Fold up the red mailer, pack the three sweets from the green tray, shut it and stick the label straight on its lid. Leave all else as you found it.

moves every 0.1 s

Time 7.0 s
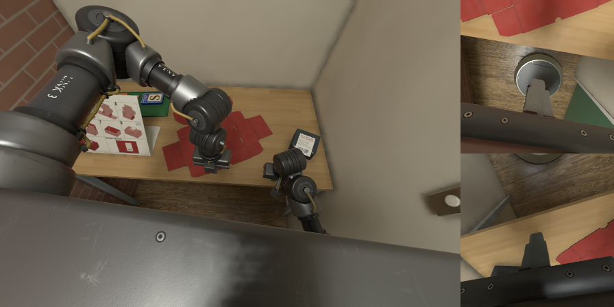C561 R544669316502599515401500513000e568643240 L486645313500600500599500487000e439550341 E508560

R499500500 B500500550
B500500556
B500500562
B500500567
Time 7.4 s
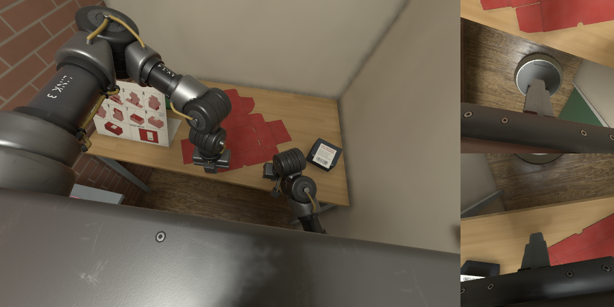C561 R544669316502599515401500513000e568643240 L485645313500600500599500487000e439550341 E508560

L499500499 B500500572
B500500575
B500500580
B500500583
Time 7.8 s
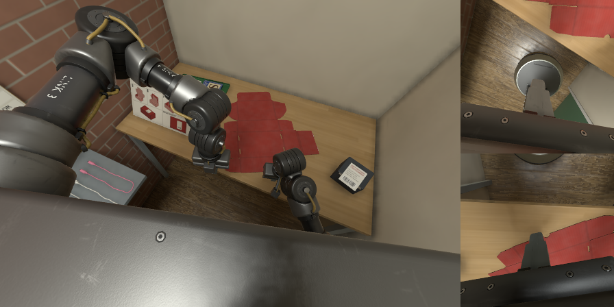C561 R544669316502599515401500513000e568643240 L485645313500600500599500487000e439550341 E508560

R499499500 B500500585
B500500587
R500500500501500500500 L500499500 B500500590
R500500500 B500500591
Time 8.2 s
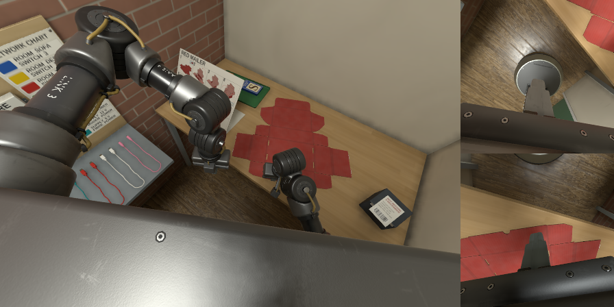C561 R543669316502599515401500513000e568643240 L485645313500600500599500487000e439550341 E508560

B500500589
B500500590
B500500587
B500500586
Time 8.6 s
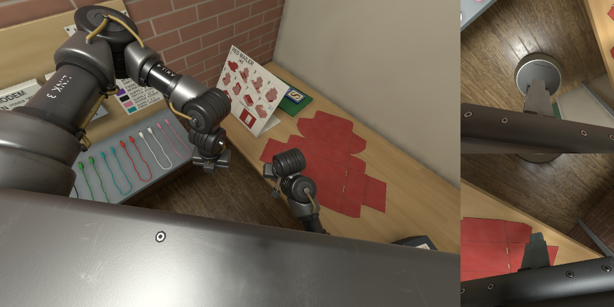C561 R544669316502599516401500513000e568643240 L485645313500600500599500487000e439550341 E508560

B500500583
B500500580
B500500575
B500500571
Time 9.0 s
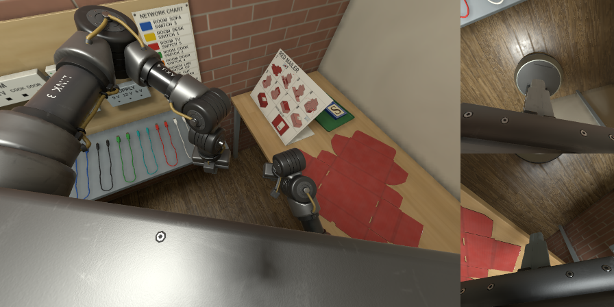C561 R544669316502599516401500513000e568643240 L485645313500600500599500487000e439550341 E508560

B500500565
B500500560
R501500499 B500500554
B500500549
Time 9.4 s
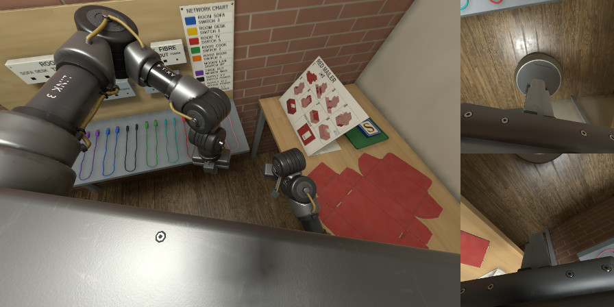C561 R544669316502599516401500513000e568643240 L485645313500600500599500487000e439550341 E508560

B500500541
L501500500 B500500534
R501500500 B500500527
B500500520
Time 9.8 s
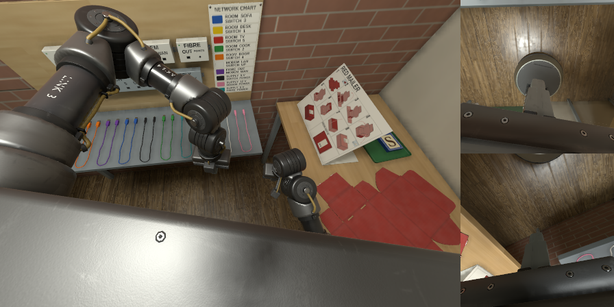C561 R544669316502599516401500513000e569643240 L486645313500600500599500487000e439550341 E508560

B500500512
L501500500
B502500497
R501500499 B505500489
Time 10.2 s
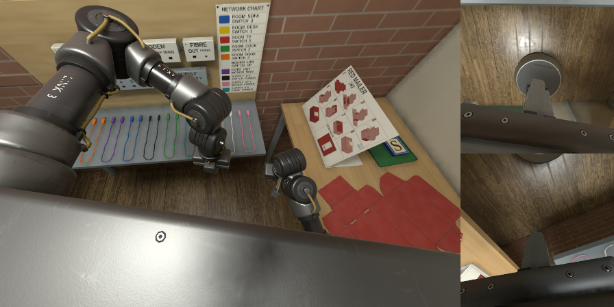C561 R544669316502599516401500513000e569643240 L486645314500600500599500487000e439550342 E508560

R501500500 B509500480
B512500472
B516500466
B519499459
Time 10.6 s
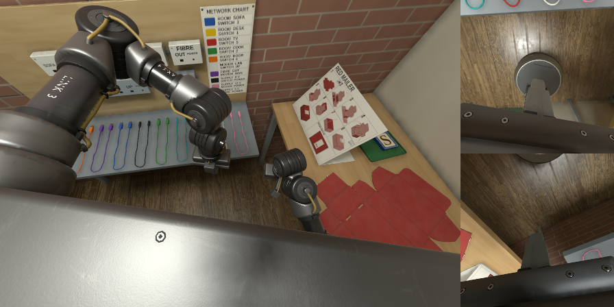C561 R544669316502599516401500513000e569643240 L486645314500600500599500487000e439550341 E508560

R501500500 L501500500 B522499452
B525499446
L502500500500501500500 B528499441
B530498434
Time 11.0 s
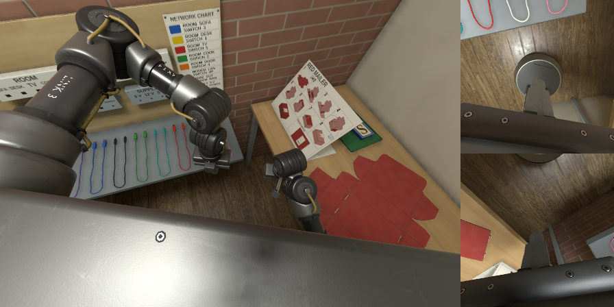C561 R544668316502599516401500513000e569643240 L486645314500600500599500487000e440550342 E508560

B533498428
R501500500500501500500 B535498425
R501500499 B537497422
B538497416
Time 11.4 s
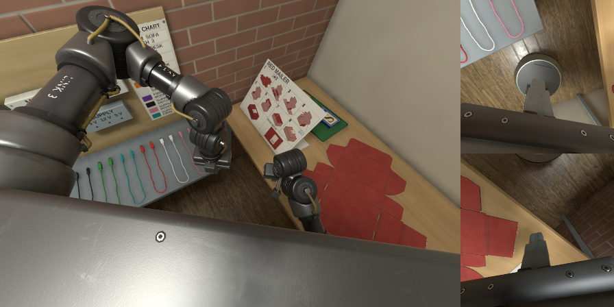C561 R544668316502599516401500514000e569643240 L486645313500600500599500487000e440550341 E508560

B539497416
R501500500 B541497414
B542496411
B541496411
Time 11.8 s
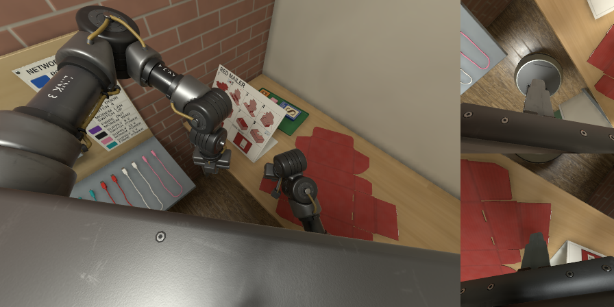C561 R545669316502599516401500514000e569643240 L486645313500600500599500486000e440550341 E508560

B541496413
B541496415
B541496414
B539496416
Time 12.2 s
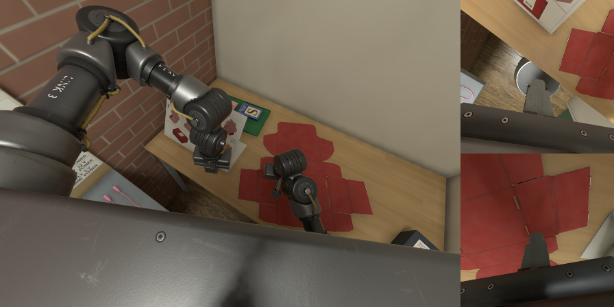C561 R544669316502599516401500514000e570643239 L486645313500600500599500486000e444550345 E508560

B538497420
B537497423
B535497427
B532497430
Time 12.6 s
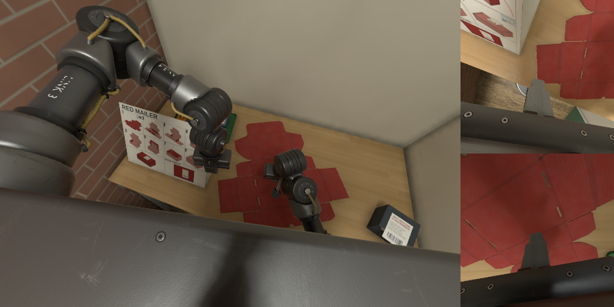C561 R544669316502599516401500514000e569643239 L486645313500600500599500486000e439550341 E508560

B530497435
B528497441
B525498448
B522498455
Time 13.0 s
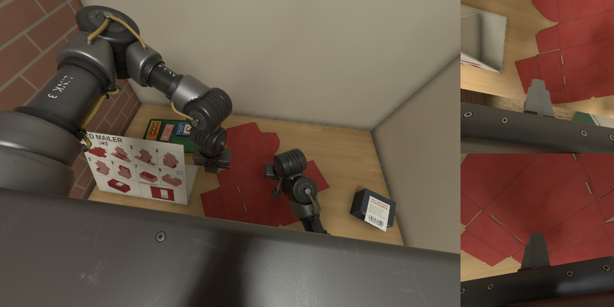C561 R544669316502599516401500514000e568643239 L486645313500600500599500486000e439550341 E508560

B519498460
L499499499 B515498467
B512499475
R499499499 B509499481
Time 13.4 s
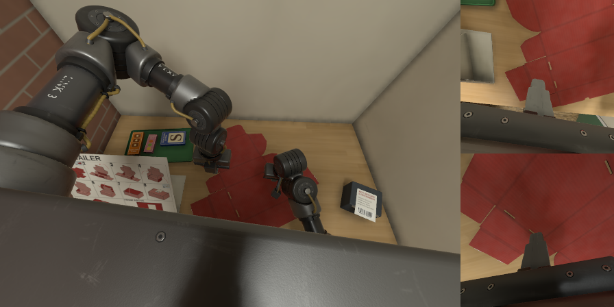C561 R544669316502599516401500514000e569643239 L486645313500600500599500486000e439550341 E508560

R499500500500499500500 L499500499 B505499488
R498500500 L498500500500499500500 B501499492
B497499486
B493499471
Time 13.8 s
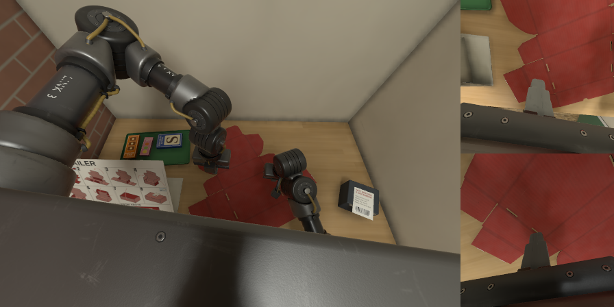C561 R544669316502599515401500513000e568643239 L486645313500600500599500487000e439550341 E508560

R501499499 L502500498 B489499452
R503500499 L503500498500501500500 B485500437
R503500499500501500500 L503499499 B482500426
B481500421
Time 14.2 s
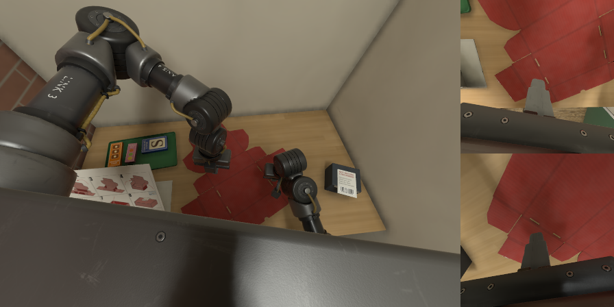C561 R544669316502599515401500513000e568643239 L486645313500600500599500487000e439550341 E508560

B481501420
B482501422
B484500430
B487500444
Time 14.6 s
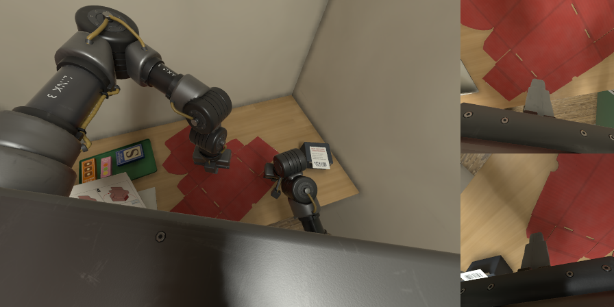C561 R544669316502599515401500514000e569643238 L486645314500600500599500486000e442550342 E508560

B490500460
B495500478
R498500501 L498501500
R498500501500499500500 L498501501
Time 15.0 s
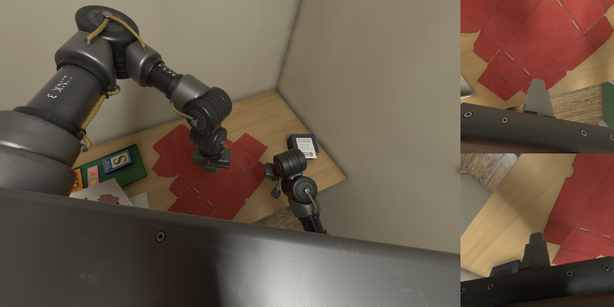C560 R544669316502599516401500514000e568643240 L486645314500600500599500486000e439550342 E508560

hold
L499500500500499500500
L500499499
hold
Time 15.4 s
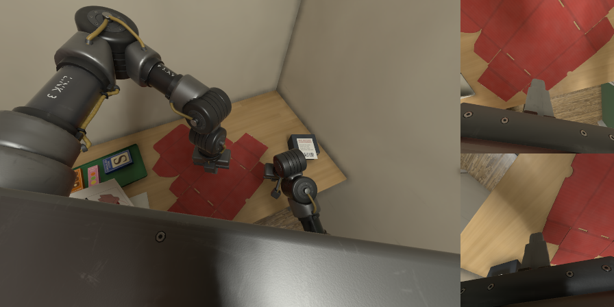C561 R544669316502599516401500513000e568643240 L486645313500600500599500487000e439550341 E508560

hold
R500500501
hold
hold
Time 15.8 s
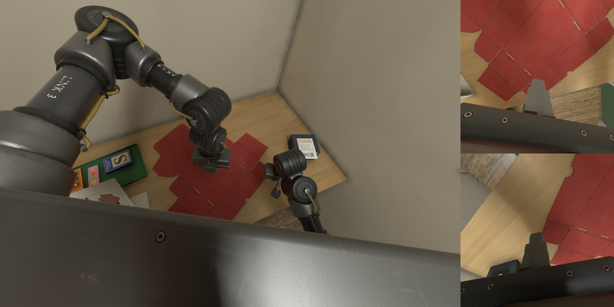C561 R544669316502599516401500513000e568643240 L486645313500600500599500487000e439550341 E508560

R493504509 L491510498502500500500
R485508520501500500500 L481522498504500499500
R477512532 L470535497505500499500
R473514538502500500500 L465540497506500499500
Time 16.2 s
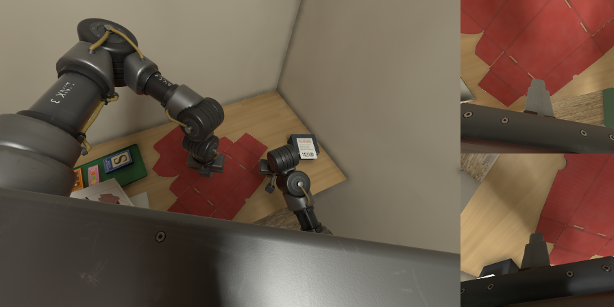C561 R539671323502599516401500513000e566642246 L479652313501600504599500487000e434557341 E508560

R471515540502500500500 L463543496507500499500
R471515539502500500500 L463543496507500499500
R472515539502500500500 L463542495507500499500
R473516538502500500500 L464542496507500499500e458537482
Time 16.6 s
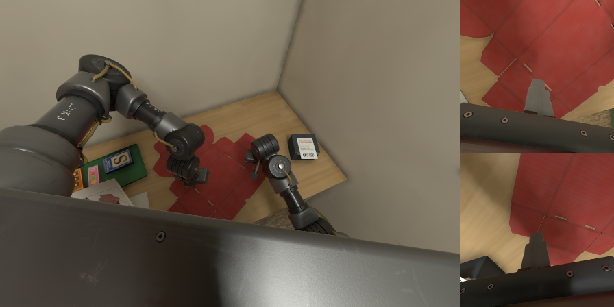C561 R528678338503598518401500513000e561639260 L465669311502599513599500487000e421573337 E508560

R475521534502500500500 L467545496507500499500e452542475
R480525527502500500500 L472545497506500499500e449544468
R489529515 L482541498
R496528505 L493534499
